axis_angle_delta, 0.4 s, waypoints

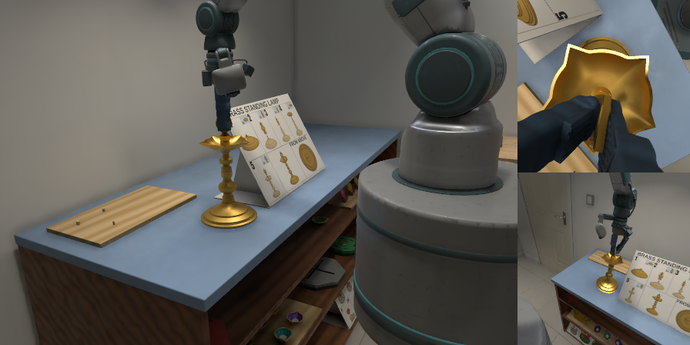R 561 11 248, 0 0 -100, -77 64 0, 6. Base. Camera -176 711 439, 64 -71 -30, -75 -66 -3

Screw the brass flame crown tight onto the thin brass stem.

position: 0.2 0.1 0.0; rotation: 0.01 0.00 -1.00 54.8; gripper: 0.0
base: 0.0 0.0 0.0
